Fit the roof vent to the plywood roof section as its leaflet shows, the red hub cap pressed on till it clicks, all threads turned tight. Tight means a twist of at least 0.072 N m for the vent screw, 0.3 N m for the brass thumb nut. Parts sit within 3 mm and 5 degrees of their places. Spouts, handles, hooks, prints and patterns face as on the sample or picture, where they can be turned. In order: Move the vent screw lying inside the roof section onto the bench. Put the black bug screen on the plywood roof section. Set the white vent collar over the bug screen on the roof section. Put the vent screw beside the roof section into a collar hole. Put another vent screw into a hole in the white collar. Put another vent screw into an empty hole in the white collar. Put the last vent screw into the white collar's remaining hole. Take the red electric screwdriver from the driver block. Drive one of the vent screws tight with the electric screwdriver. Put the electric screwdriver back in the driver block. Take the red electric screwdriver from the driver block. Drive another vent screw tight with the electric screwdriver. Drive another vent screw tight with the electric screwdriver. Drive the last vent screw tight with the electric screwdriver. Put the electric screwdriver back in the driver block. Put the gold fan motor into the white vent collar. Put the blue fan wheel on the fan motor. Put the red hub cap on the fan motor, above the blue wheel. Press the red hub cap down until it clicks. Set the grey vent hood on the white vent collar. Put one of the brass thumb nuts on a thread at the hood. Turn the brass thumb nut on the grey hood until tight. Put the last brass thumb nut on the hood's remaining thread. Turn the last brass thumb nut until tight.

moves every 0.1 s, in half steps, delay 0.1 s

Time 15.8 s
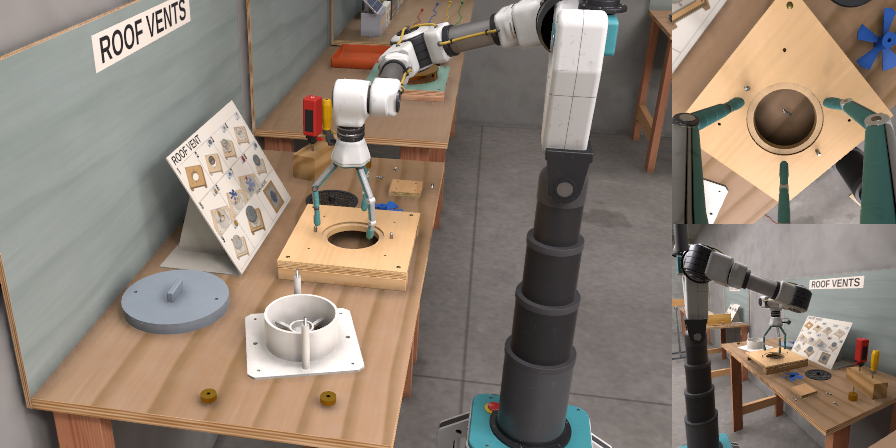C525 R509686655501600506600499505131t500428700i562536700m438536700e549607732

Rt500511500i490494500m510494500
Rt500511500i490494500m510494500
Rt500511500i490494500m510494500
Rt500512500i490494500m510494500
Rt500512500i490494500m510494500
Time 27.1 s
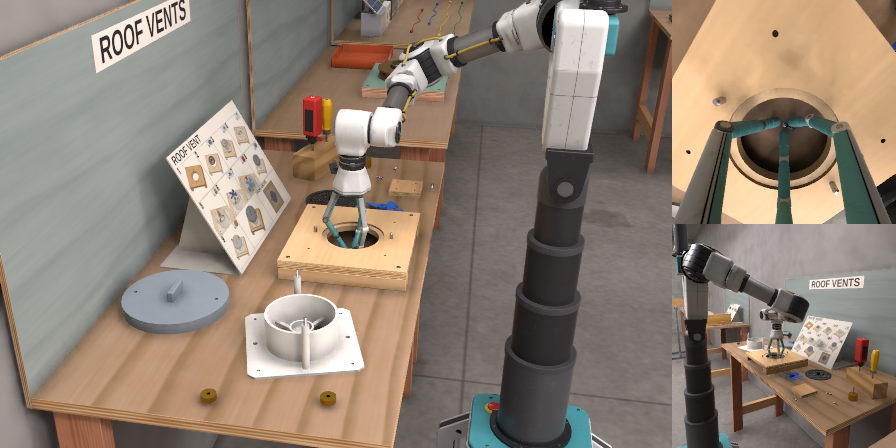C525 R509705656499600500600501501012t500488699i511506699m489507699e554617734

Rt500505500i496498500m503498500
Rt500505500i496498500m503498500
Rt500505500i496498500m503498500
Rt500502499i498499499m502499499
Rt500506498i493496497m507496497
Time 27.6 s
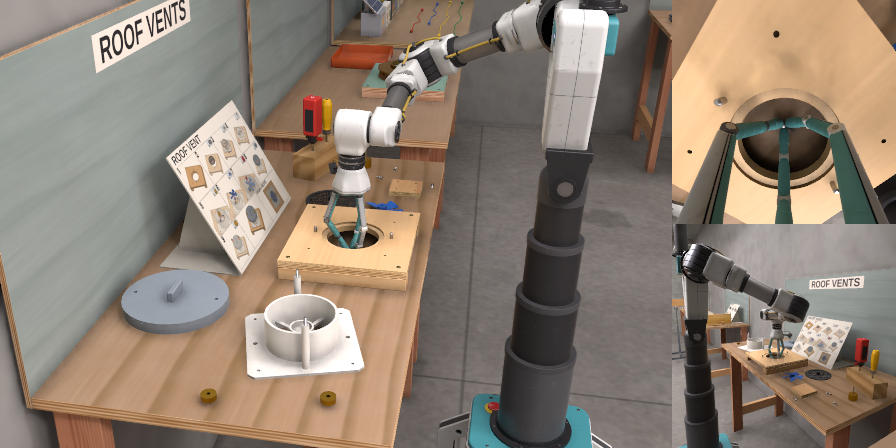C525 R509704656500600500600500501004t500492700i508504700m492505700e554617734

Rt500510495i487493494m512493494
Rm513493494
R504506499t500510496i489492495
Rm510493496
hold
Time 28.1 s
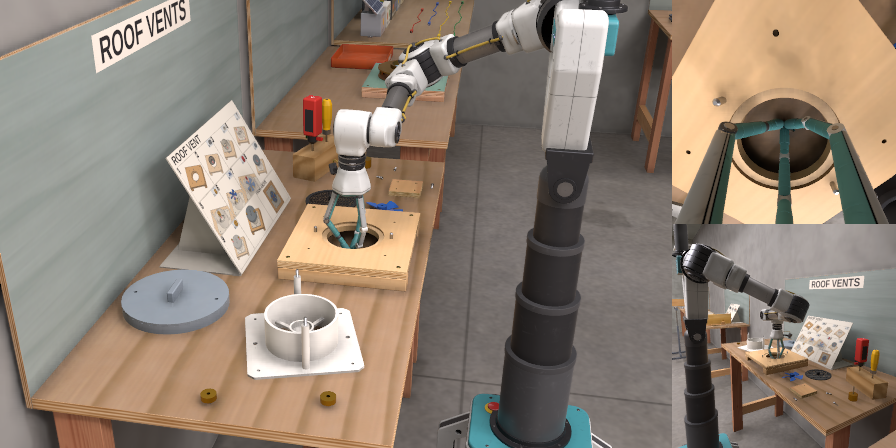C525 R509705656500600500600500501001t500493699i506504698m494504698e554617734

hold
R502496499t500509497i492492496m508493496
R503494498t500508498i493493497m507493497
R503486498m506494498
R503480498t500508498i494494498m506495498
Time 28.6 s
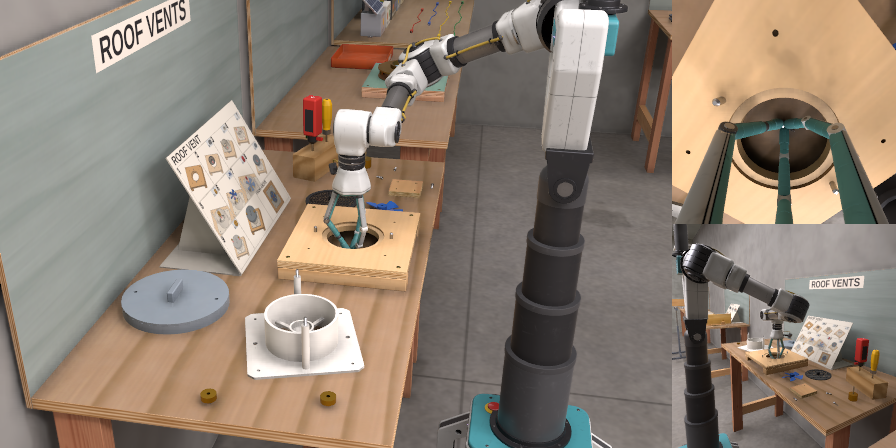C525 R509704656500600500600500501001t500492699i506503698m494504698e554617734

R503474498
R502474496t500507497i495495498
R502480496t500505498i494498498m506497498
Rt500500501i500501501m500500501
Rt500503501i497500501m502499501
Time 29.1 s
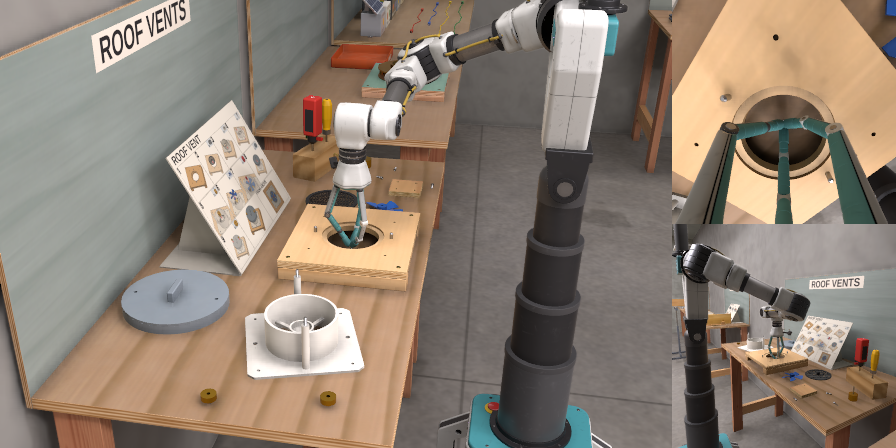C525 R509700656500600500600500501000t500494699i505502699m495503699e554615735

Rm503498501
Rt500503499i496498499m504498499
Rt500504498i495497497m505497497
Rt500501498i498499498m502499498
Rt500495499i503502499m497502499
Rt500492500i506503500m494503500
hold
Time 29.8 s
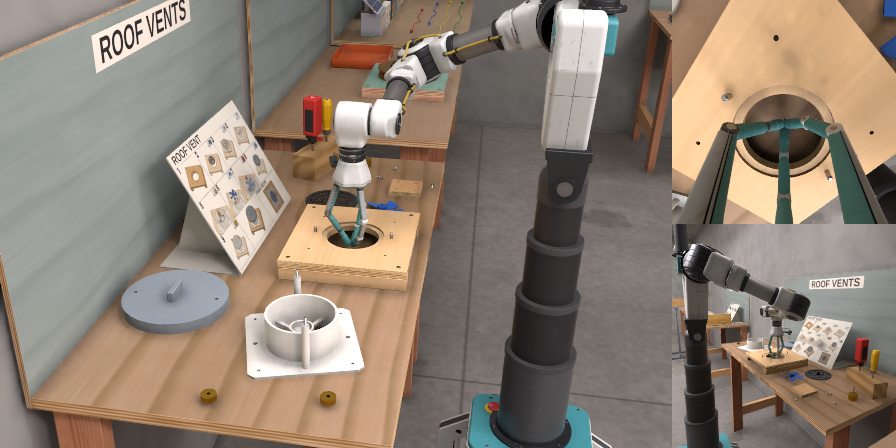C525 R509700656500600500600500501001t500493699i506504699m494504699e554615735

hold
Ri501501500
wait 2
R503500498500506500500
R503504498500512500500
R503506498500518500500
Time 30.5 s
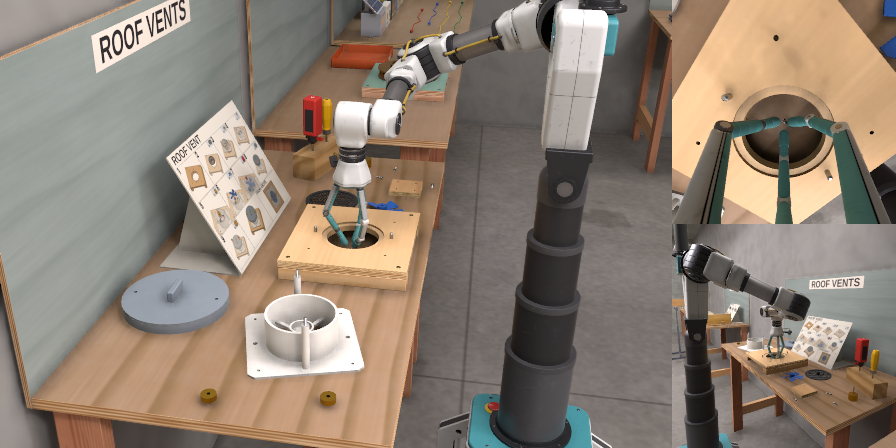C525 R509700656500600500600500499013t500487700i511507699m489506700e554615735

R503506498500520500500
R503508498501518502500
R503510498501516502500
R503514498501512502500
R502516499
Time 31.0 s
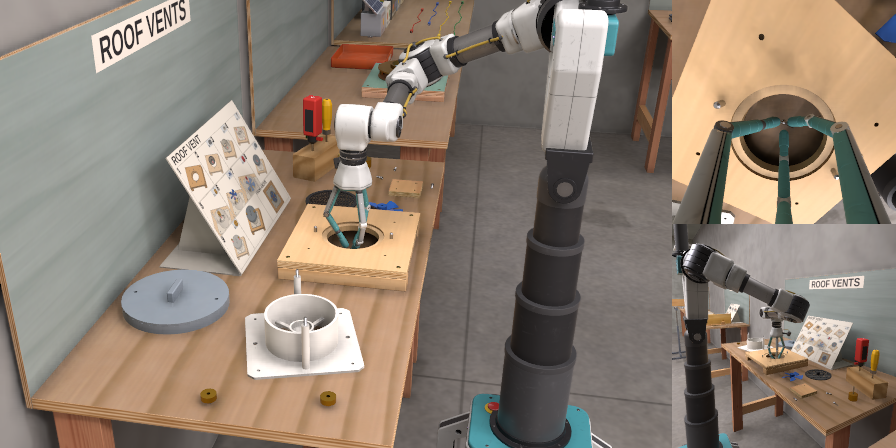C525 R510702656500600500599500488013t500487700i511507699m489506700e555617734

R502514499
hold
R502502496
hold
hold
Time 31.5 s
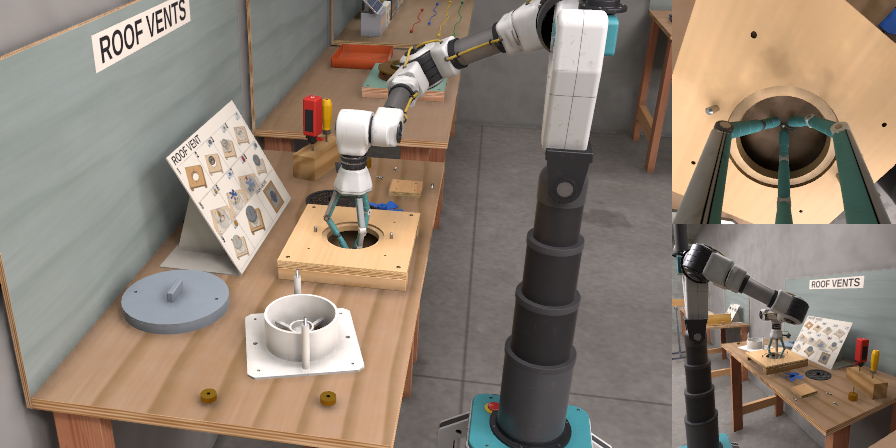C525 R510704656500600500599500485013t500487700i511507699m489506699e555618734

R502498499
Rt500505500i496497500m504498500
hold
Rt500505500i496498500m504498500
Rt500505500i496498500m504498500
Rt500501500i499500500m504497500
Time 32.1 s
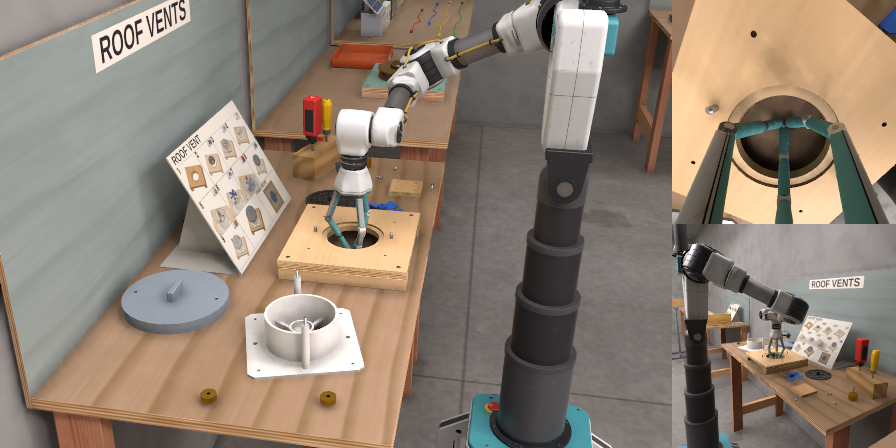C525 R510704656500600500599500485005t500491700i508504700m492505700e555618734

Rt500502499i497498499m503498499
Ri497498498
Rm502499498
Ri498498499
hold
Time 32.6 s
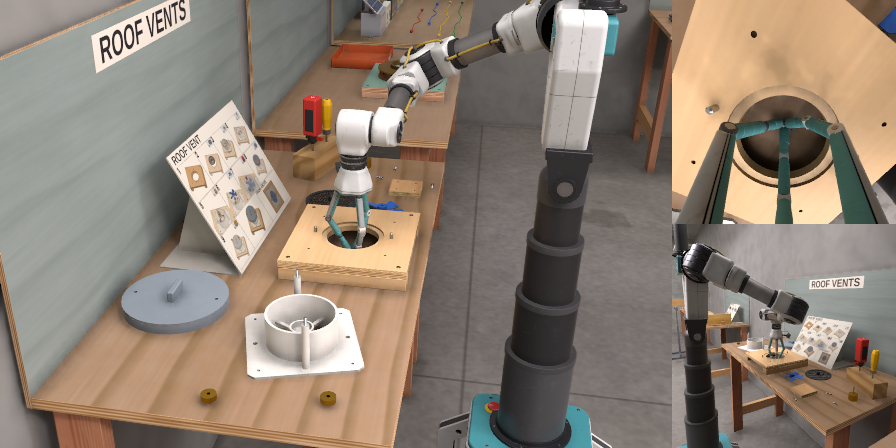C525 R510704656500600500599500485004t500492700i507504699m493504699e555618734

hold
hold
R500500497
hold
hold
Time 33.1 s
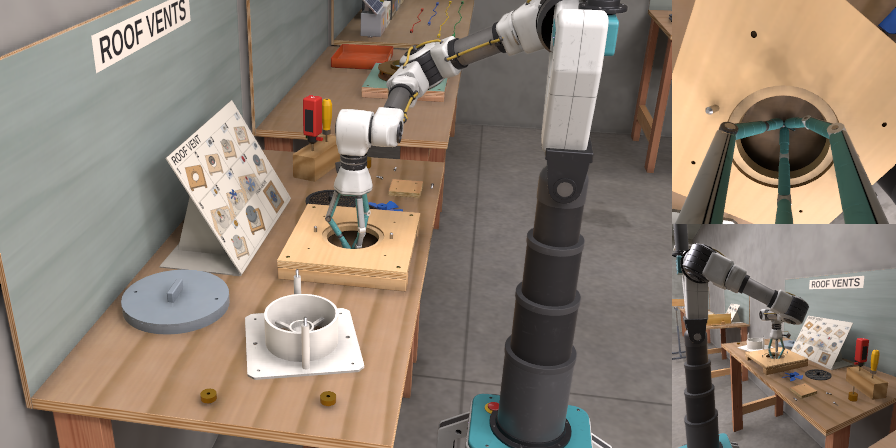C525 R510704656500600500599500485004t500492700i507504699m493505699e555618734

hold
R503496498
R503492498
R502488499
R500484497
Rm501498500
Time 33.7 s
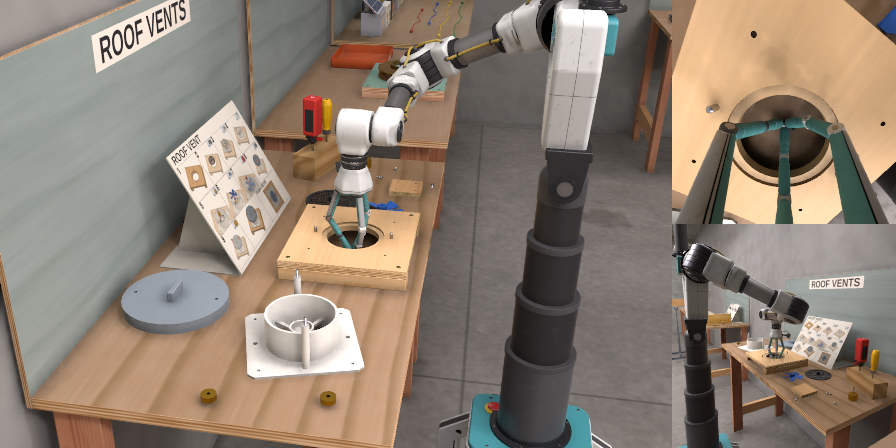C525 R510703656500600500599500485004t500492700i507504699m493505699e555618734

hold
hold
hold
R502494499
R502490496
